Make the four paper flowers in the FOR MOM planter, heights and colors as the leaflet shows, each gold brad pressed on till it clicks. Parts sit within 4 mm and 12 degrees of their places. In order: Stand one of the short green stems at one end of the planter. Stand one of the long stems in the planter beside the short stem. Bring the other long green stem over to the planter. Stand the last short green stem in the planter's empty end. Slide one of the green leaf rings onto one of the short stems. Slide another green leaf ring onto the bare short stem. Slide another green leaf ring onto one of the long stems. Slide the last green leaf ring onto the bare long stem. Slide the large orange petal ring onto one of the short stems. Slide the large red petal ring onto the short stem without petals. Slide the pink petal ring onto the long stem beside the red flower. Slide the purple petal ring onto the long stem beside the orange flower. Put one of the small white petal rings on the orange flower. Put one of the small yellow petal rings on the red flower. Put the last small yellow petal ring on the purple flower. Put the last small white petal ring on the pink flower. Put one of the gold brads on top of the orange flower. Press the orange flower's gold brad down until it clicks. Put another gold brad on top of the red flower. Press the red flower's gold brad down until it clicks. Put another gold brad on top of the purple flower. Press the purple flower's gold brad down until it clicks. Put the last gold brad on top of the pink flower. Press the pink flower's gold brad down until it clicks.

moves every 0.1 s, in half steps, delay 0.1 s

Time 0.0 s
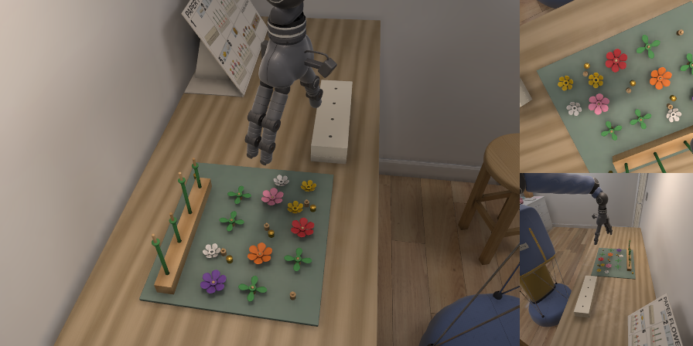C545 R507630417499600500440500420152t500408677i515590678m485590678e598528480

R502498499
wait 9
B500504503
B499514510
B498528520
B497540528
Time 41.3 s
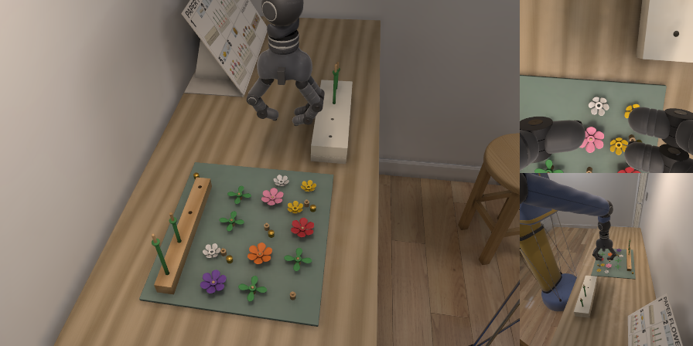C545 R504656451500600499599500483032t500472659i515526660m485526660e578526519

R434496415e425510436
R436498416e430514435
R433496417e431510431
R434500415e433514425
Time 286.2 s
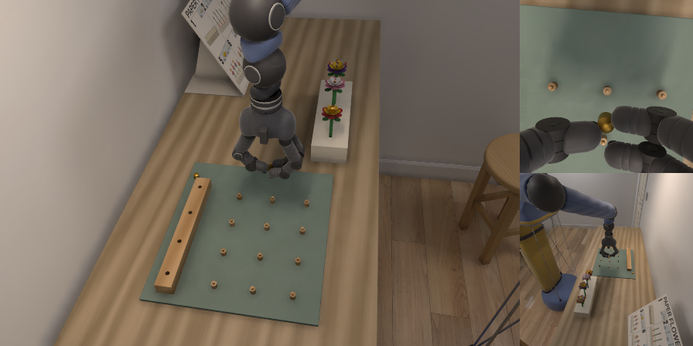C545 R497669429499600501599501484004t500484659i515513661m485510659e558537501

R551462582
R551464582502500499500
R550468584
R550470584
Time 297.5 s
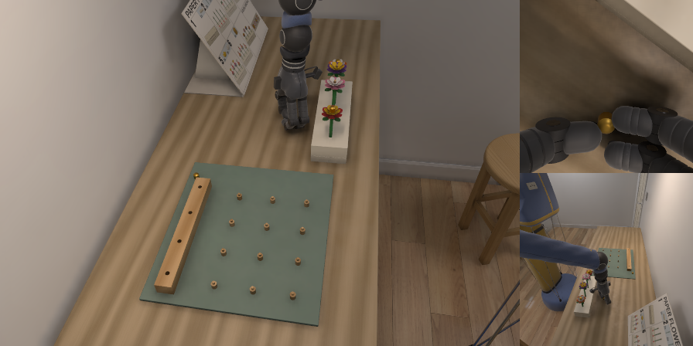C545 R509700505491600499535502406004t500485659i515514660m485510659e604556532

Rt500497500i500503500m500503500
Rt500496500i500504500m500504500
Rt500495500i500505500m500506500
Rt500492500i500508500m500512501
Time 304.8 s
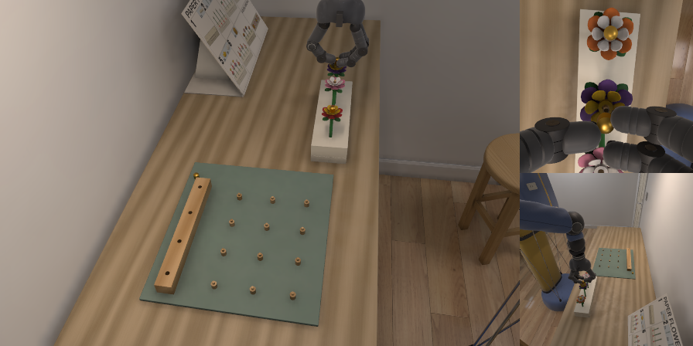C545 R540653504501600500599499483004t500484659i515513660m485509659e630523543

R502502501
R502502499
R502504499
R501506498
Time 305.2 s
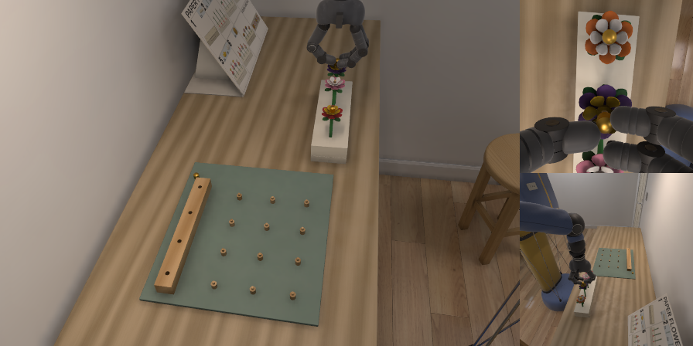C545 R541655505501600500599499483004t500484659i515512660m485509659e629524543

R501506498
R501506498
R501506496
R501506496
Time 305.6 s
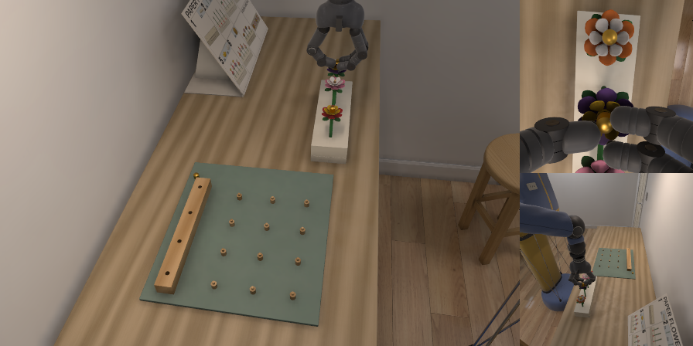C545 R540657505501600500599499483004t500484659i515512660m485509659e629525543

R502496499
R502494499
hold
hold
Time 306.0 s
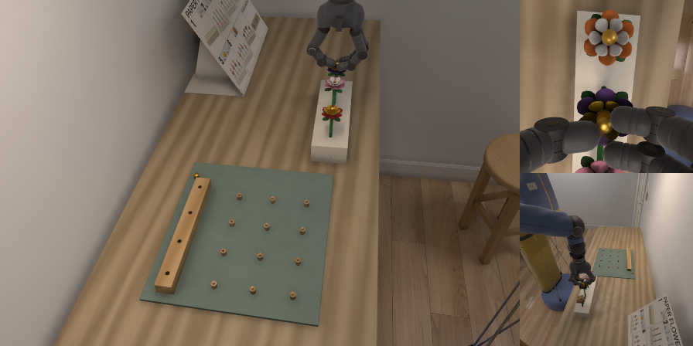C545 R541657505501600500599499483004t500484659i515512660m485509659e629525543

hold
hold
Ri500498499
Rt500501500i500499500
Rt500499500i500501500m500501500
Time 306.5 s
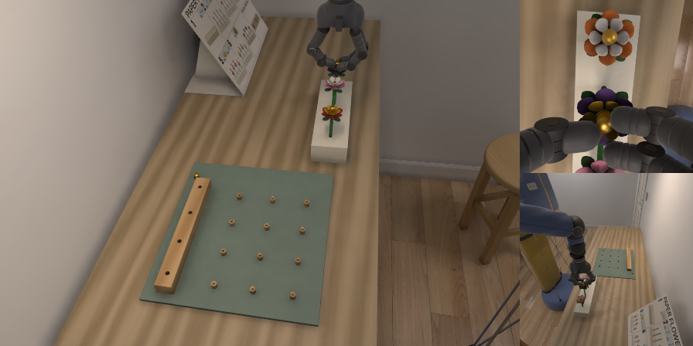C545 R540657505501600500599499483004t500483659i515512660m485509659e629525543

Rt500497500i500503500m500503500
Rt500496500i500504500m500504500
Rt500494500i500506500m500508500
Rt500496500m500508501
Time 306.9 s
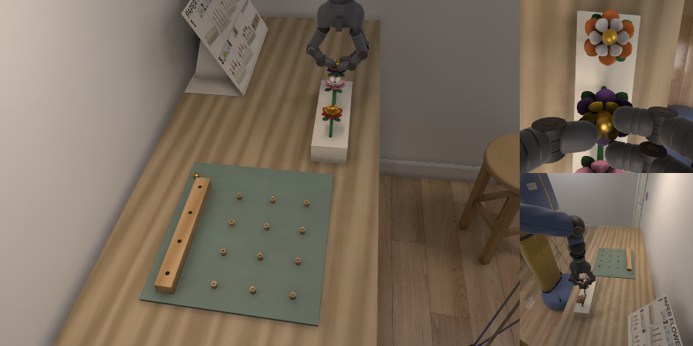C545 R540657505501600500599499483009t500481659i515515660m485511659e629525543

Ri500503500
Rt500499499
hold
R501496496t500501500
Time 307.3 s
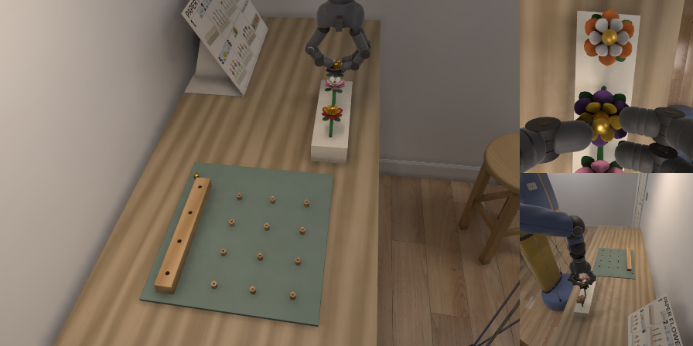C545 R541657505501600500599499483019t500477659i515519660m485518660e629525543

R501492496t500502500
R501488496
R502484499
R504482499t500501500
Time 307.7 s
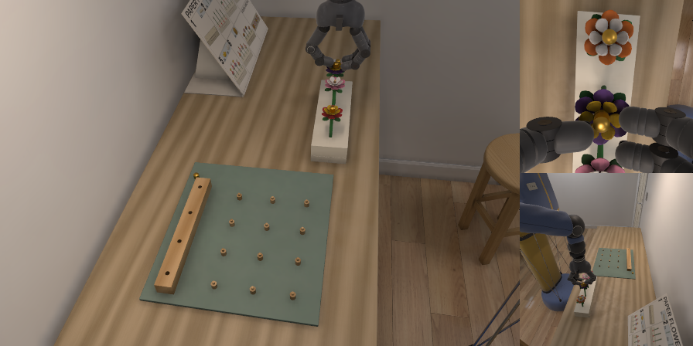C545 R541656505501600500599499483018t500478659i515519660m485518660e629525543

R513484500
R521490500499500502500
R523496501
R521500500
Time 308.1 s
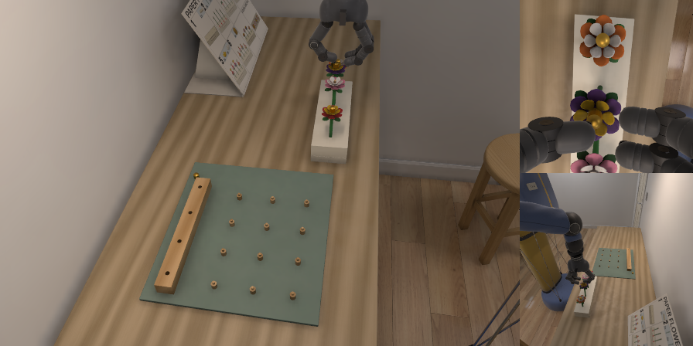C545 R543653505501600499599499483017t500480658i515519660m485518660e633524544

R513504500502500501500
R504508499
R499510498
R499514496
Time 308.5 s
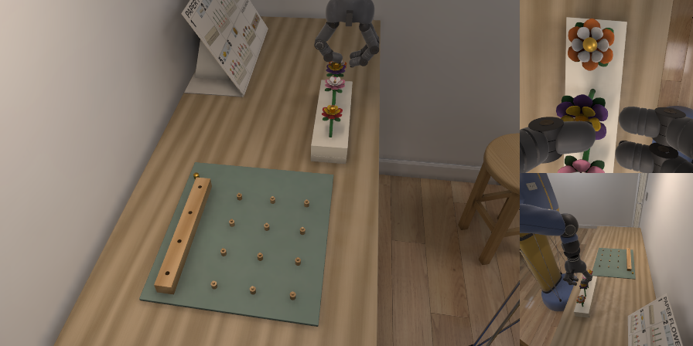C545 R546655506500600500599500483016t500480657i515519660m485518660e636525544

R501518496t500498503
R501518498t500496505
R501516498t500494506
R502514499t500493507
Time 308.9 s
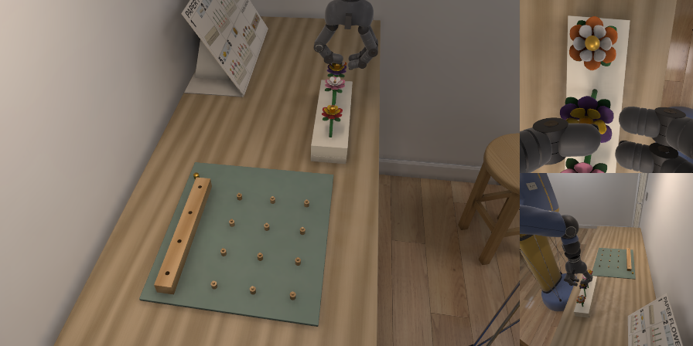C545 R545656506499600500599501483012t500484654i515519660m485518660e635526544

R506506500t500491508
R507496498t500490509
R507486496t500490509
R506480495e504486501
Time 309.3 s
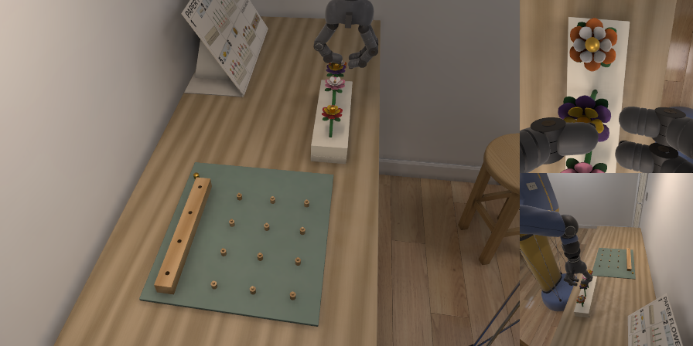C545 R545655506499600500599501483016t500481657i515519660m485518660e636526544

Rt500495504e498490499
R499492496t500499500
Rt500505496
hold
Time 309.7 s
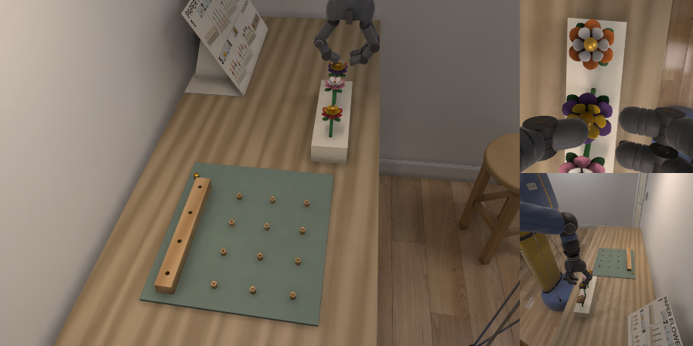C545 R546653506500600500599500483022t500474663i515519660m485518660e636524544

Rt500505497
Rt500502498
hold
hold
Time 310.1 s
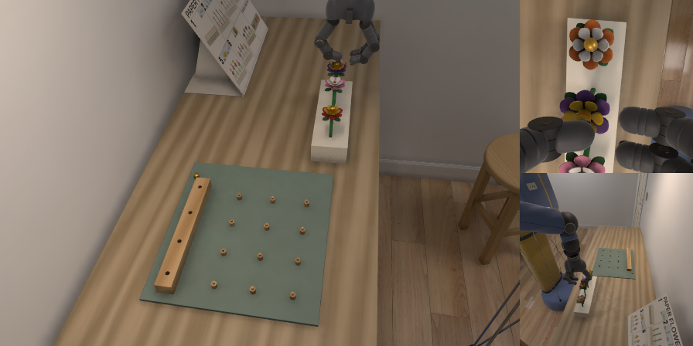C545 R546653506500600500599500483017t500479659i515519660m485518660e636524544

hold
R481490486t500495500i500505500m500506500
R458482473
R432486461500498500500
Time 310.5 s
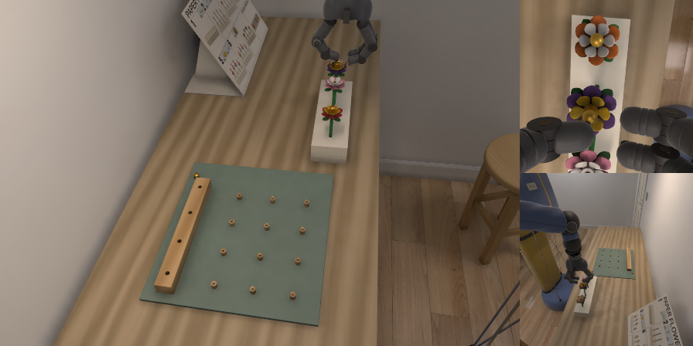C545 R543652504500600500599500483021t500477659i515521660m485521660e634524544

R416496452
R410506446500498500500e400502470
R410516446e400508466
R411524448502498501500e401514462
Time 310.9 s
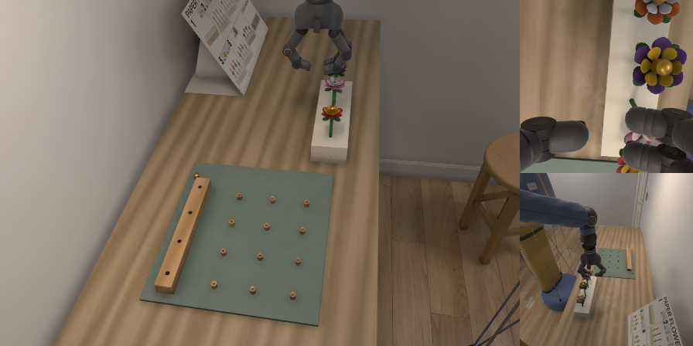C545 R527652495500600500599499484027t500474658i515524660m485524660e615523538

R415530449
R415534449499496502500
R415538449
R416540452501496502500
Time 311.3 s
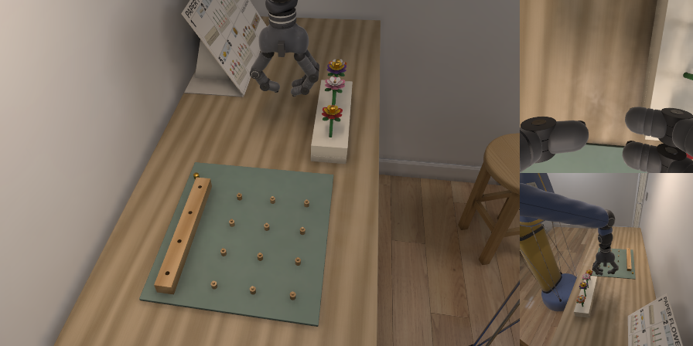C545 R504660483501600499599499487027t500474658i515524660m485524660e593527529

R418540452
R416540452501498502500e418532440
R417542450e422530435
R417540450501496502500
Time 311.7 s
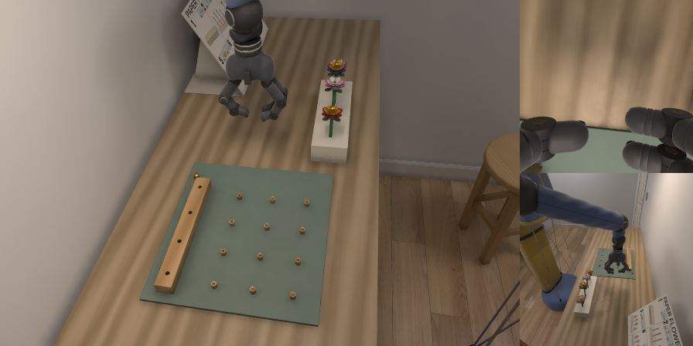C545 R485670472501600500599499489027t500474658i515524660m485524660e573534516

R416540452
R416542452499498504500
R418542452
R418540454501498502500
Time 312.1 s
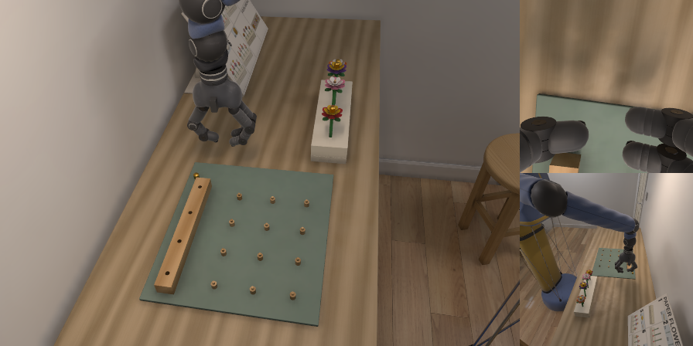C545 R466680462501600499600499491027t500474658i515524660m485524660e557542499

R424540454
R440536463
R463532476
R482522490
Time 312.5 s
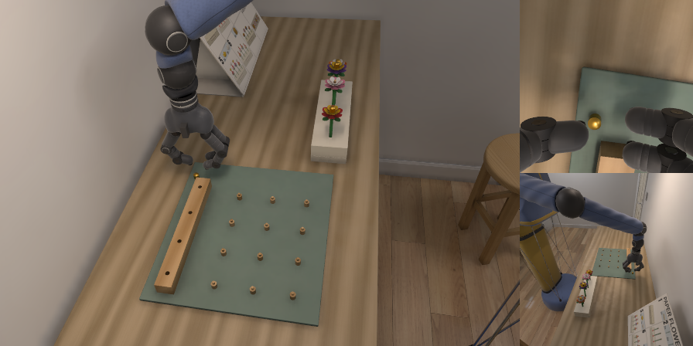C545 R452688454501600499600499491027t500474658i515524660m485524660e544551480

R495514496
hold
R501498498
hold
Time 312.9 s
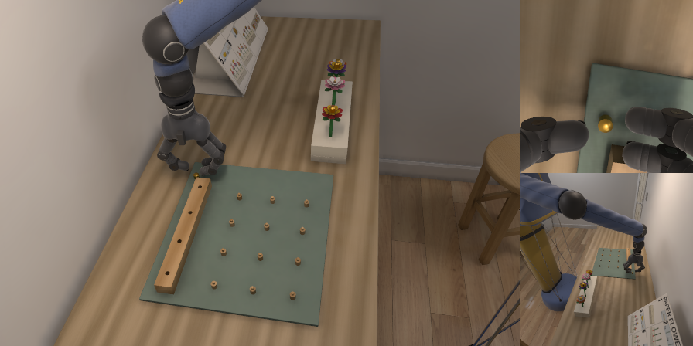C545 R449692453500600499600500492027t500474658i515524660m485524660e542554476

hold
R504510501t500505500i500496500m500496500
R505524504t500506500i500495500m500495500
R504526501i500495500m500495500
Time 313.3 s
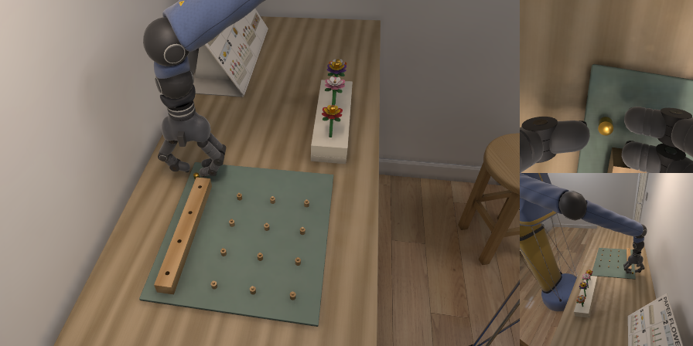C545 R449694453500600500600500491023t500477659i515522660m485523660e542555476

R502520499t500503500i500495500m500495500
R503510497t500502500i500495500m500495500
R501502496t500502500i500495500m500495500
Rt500503500i500495500m500495500
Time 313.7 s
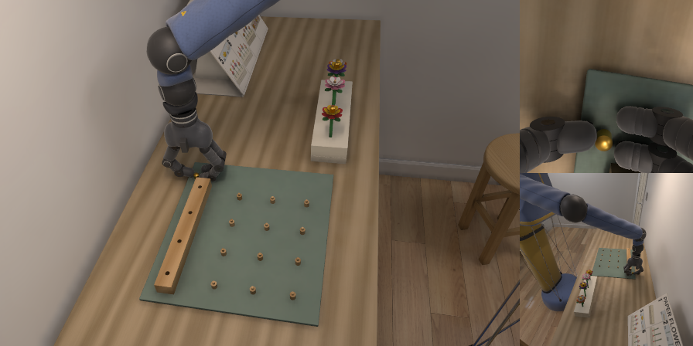C545 R449698453500600500600500491013t500481659i515516660m485517660e542558475

Rt500504500i500495500m500495500
Rt500504500i500495500m500495500
Rt500499500i500495500m500500499
R502498499t500500499i500500499m500499499
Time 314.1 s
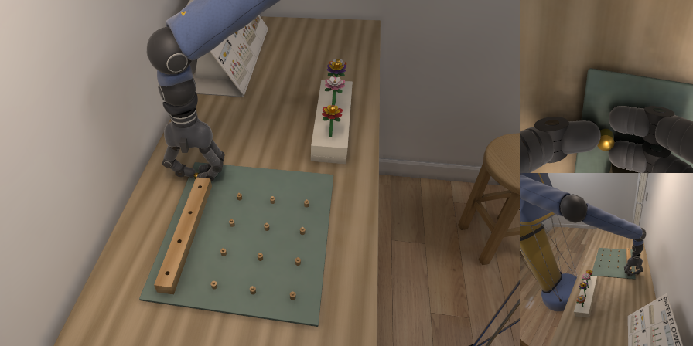C545 R449698453500600500600500491005t500484659i515511660m485513661e542558475

R502496499t500501499i500500499m500498499
R502490499t500502499
R501482498
R501472498t500502499m500497499
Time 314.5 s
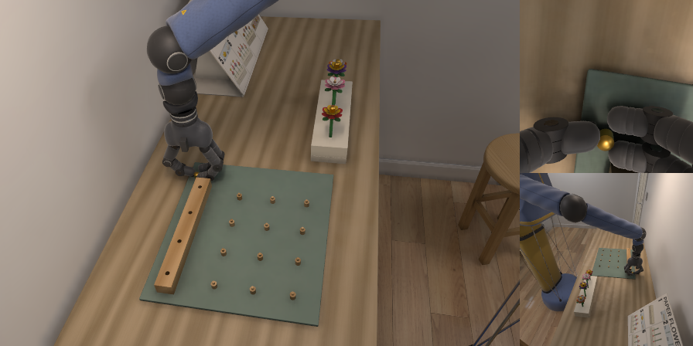C545 R449697453500600500600500491005t500483658i515510659m485513661e542558475

R503470497i500499500
R503480497
hold
R501496498
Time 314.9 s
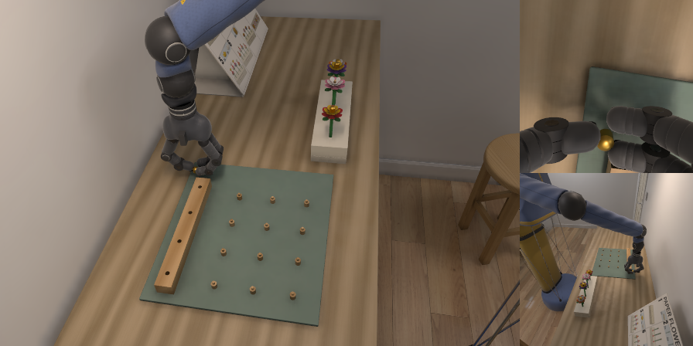C545 R449693453500600500600500491005t500484658i515509659m485513660e543555477

hold
R504494499
R522486504
R542474513
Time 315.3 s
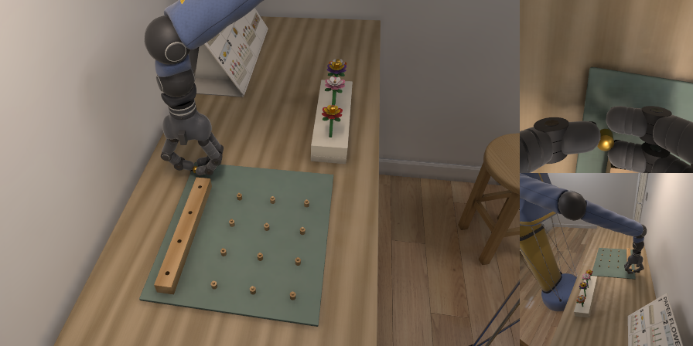C545 R450692454500600500600500491005t500484658i515509659m485513660e543554477

R565462522
R580454526
R586452528499502498500
R586450528
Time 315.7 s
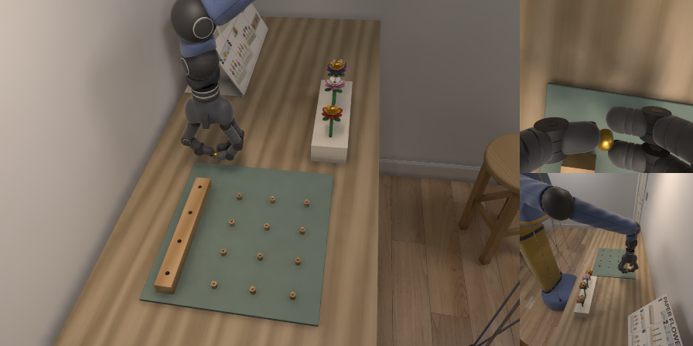C545 R465684459499600500600501491005t500484658i515509659m485513660e553548493

R586450528499502498500e563464569
R588450528499504498500e562464565
R588450528
R587450530499504498500
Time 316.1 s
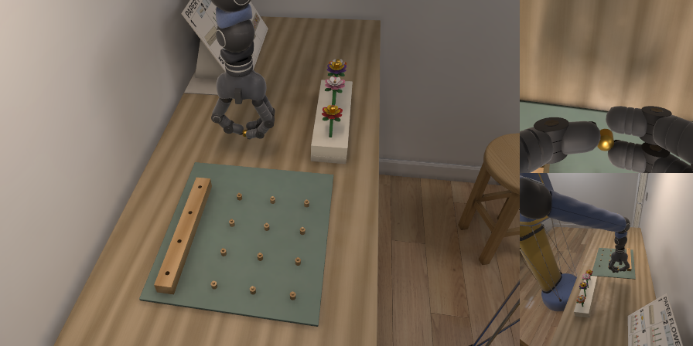C545 R482675465499600500599501489005t500484658i515509659m485513660e567539510

R587450530497504497500
R589452531
R591456531499502496500
R589458531499504496500
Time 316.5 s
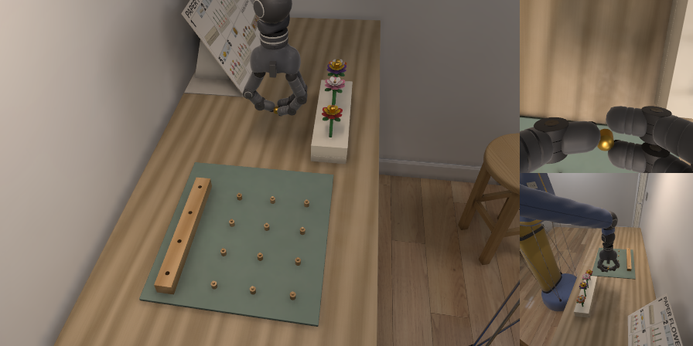C545 R504663473500600499599500487005t500484658i515509659m485513660e585532524

R591460531
R592466534499502498500
R592472536499502498500e585482536
R588478535499502498500e583484531
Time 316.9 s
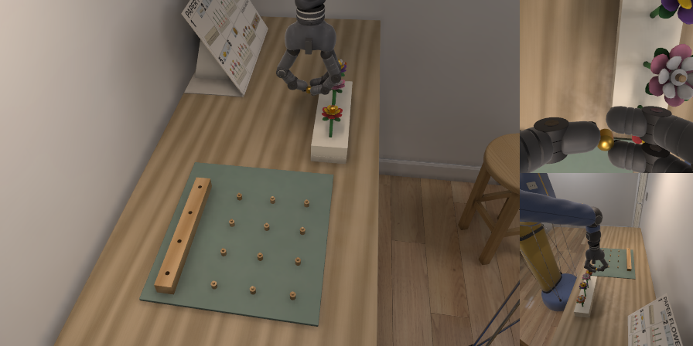C545 R524655481500600498599499484005t500484658i515509659m485513660e604528534

R569486527e570492525
R551492519
R530496511
R517500505
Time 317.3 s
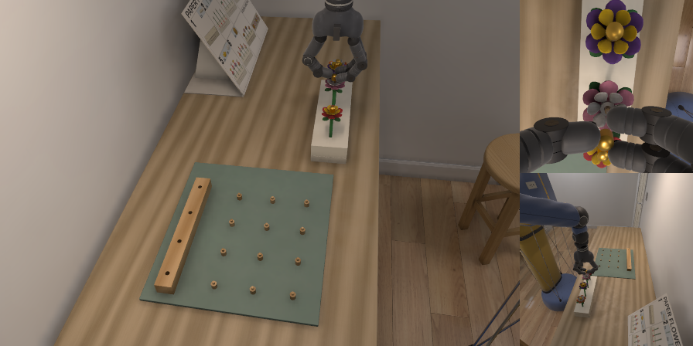C545 R537653487501600498599499484005t500484658i515509659m485513660e620525540

R508498500
R504498499501500498500
hold
R501496496
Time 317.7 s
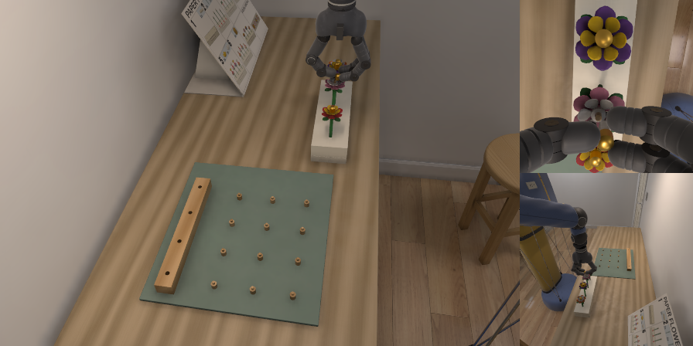C545 R539653488502600498599498484005t500484658i515509659m485513660e622525541

hold
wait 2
R499496496
hold
hold
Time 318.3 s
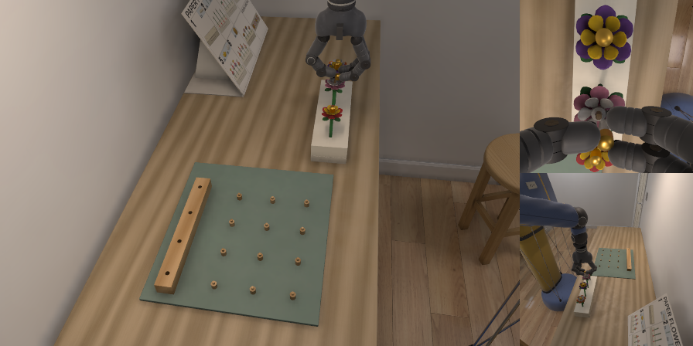C545 R539653488502600498599498484005t500484658i515509659m485513660e622525541

hold
R500498500
R499498504
R498498506
R498500508498500501500
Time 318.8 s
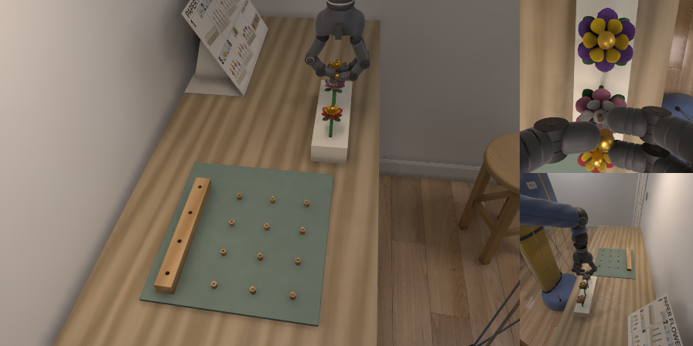C545 R538653489502600498599498484005t500484658i515509659m485513660e622525541

R498500506
R500500506
R499502504
R499504502
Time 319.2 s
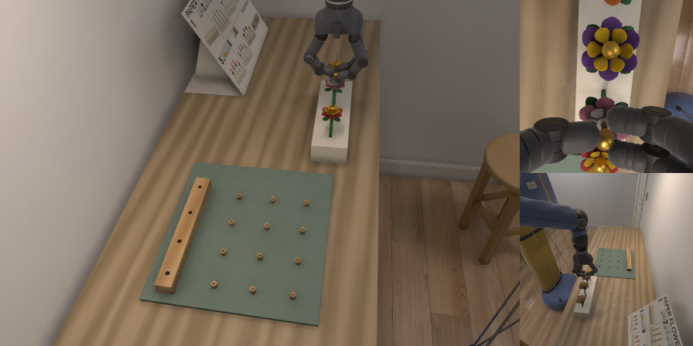C545 R538654491501600496599498484005t500484658i515509659m485513660e623526541

R501504498
R501504498
R501506498
R501506496
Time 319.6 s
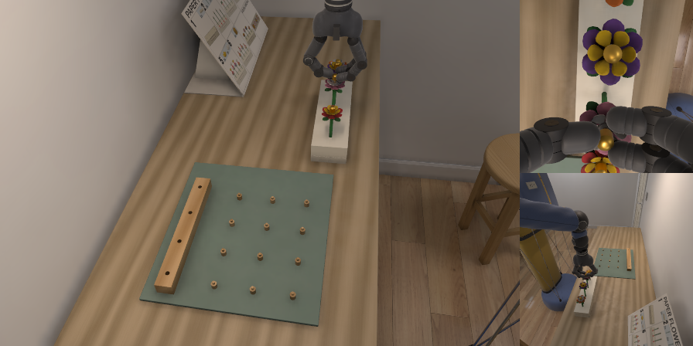C545 R538656491501600496599498484005t500484658i515509659m485513660e623527541

R501506496
R501506498
R501496496
hold
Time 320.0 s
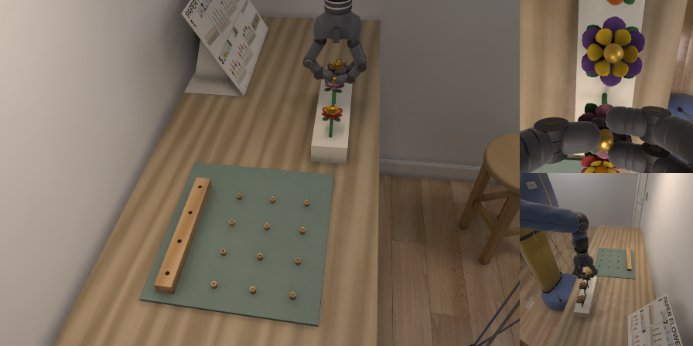C545 R537657491501600496599498484004t500484658i515509659m485512660e622528541

hold
hold
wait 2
Rt500501500m500497498
Rm500499499
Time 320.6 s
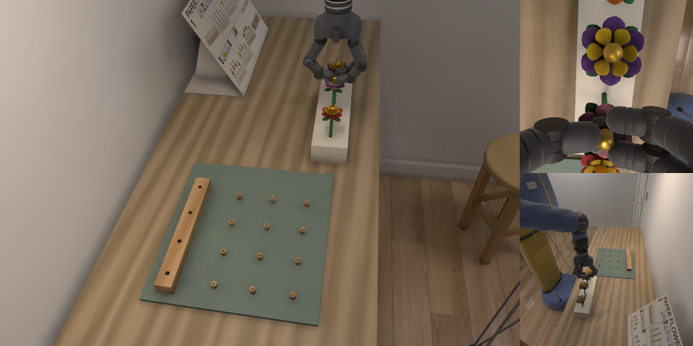C545 R538657491501600496599498484004t500484658i515509659m485512660e622527541

R501496498t500499500i500501500m500501500
Rt500498500i500502500m500502500
Rt500496500i500504500m500503500
Rt500495500i500505500m500504500
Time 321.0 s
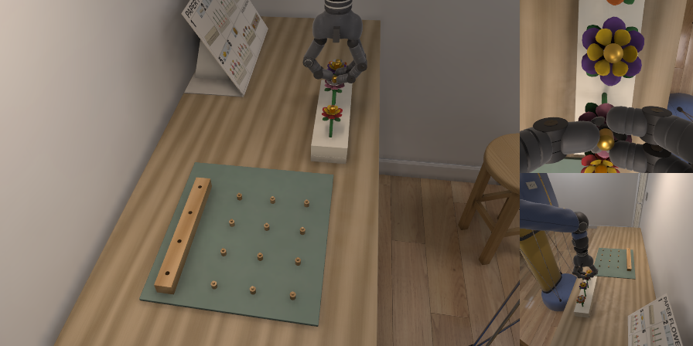C545 R537657491501600496599498484007t500482659i515510659m485514661e623527541

Ri500508501m500505500
Rt500498500
hold
Rt500501500
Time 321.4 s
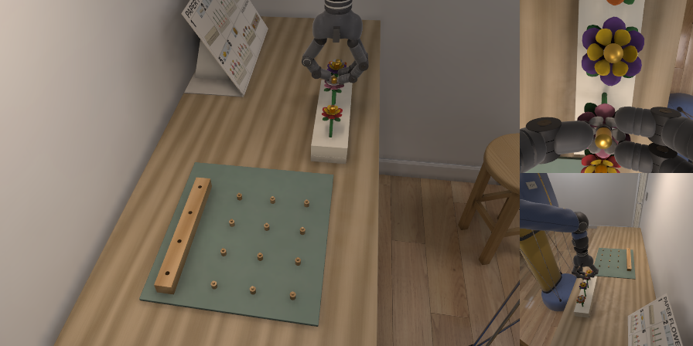C545 R537657491501600496599498484017t500478658i515517660m485518660e623527541

hold
R502494499
R503490497t500501500
R501486496
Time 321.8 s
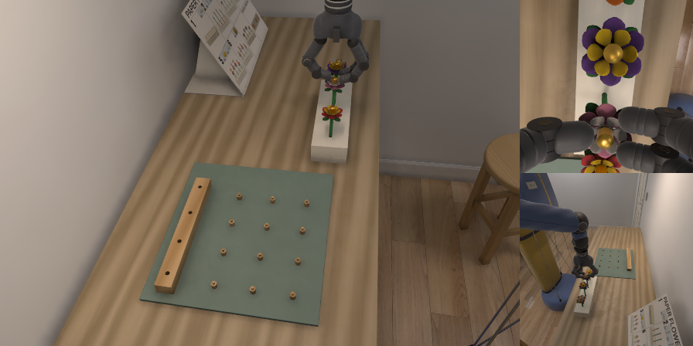C545 R538657491501600496599498484017t500479658i515518660m485519661e623527541

R504482495
R511484493502500501500
R516488488504500501500
R521494487506500502500
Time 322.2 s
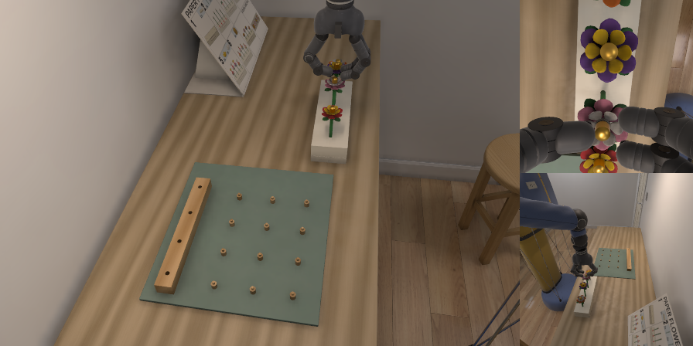C545 R539654491501600497599499484017t500479658i515518660m485519661e624526541

R521498485
R514504489502500501500
R506508493
R501510496
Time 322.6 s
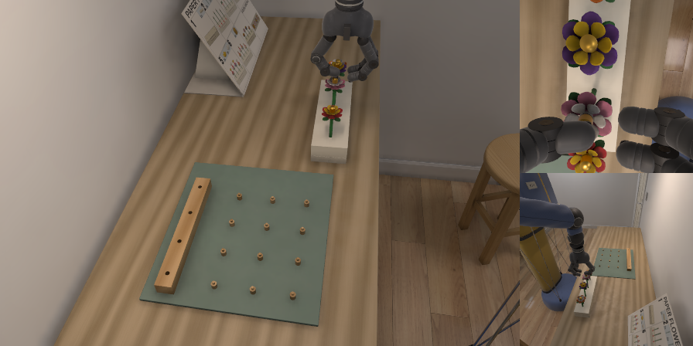C545 R542654489500600500599500484017t500479658i515519660m485519661e626527542

R499512498
R499516498
R501518498t500497504
R502518499t500495506
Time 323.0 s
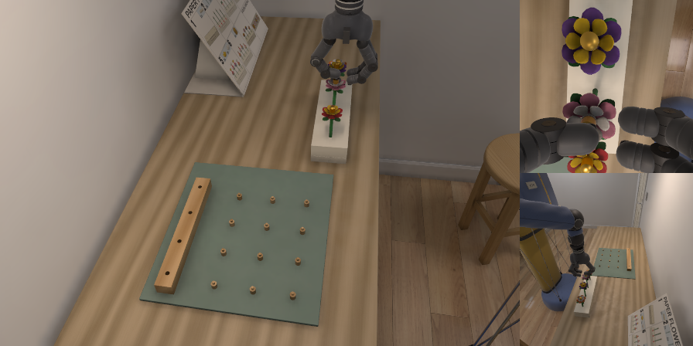C545 R542656488499600500599501484014t500483655i515519660m485519661e625528542

hold
R504508499t500492509
R507500498t500491509
R507490498t500490510
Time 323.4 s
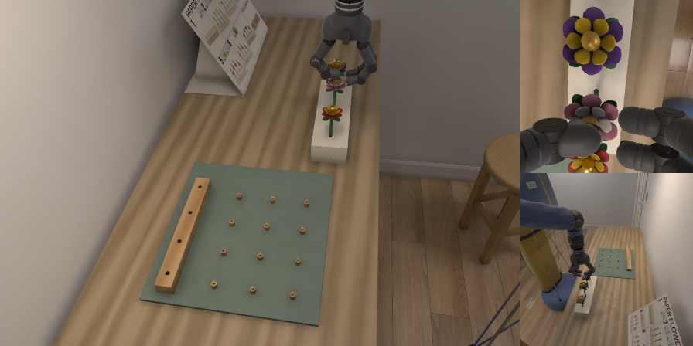C545 R541656489499600500599501484013t500484654i515519660m485519661e625528542

R507482498t500491508
R505484497
Re498490499
Rt500503497
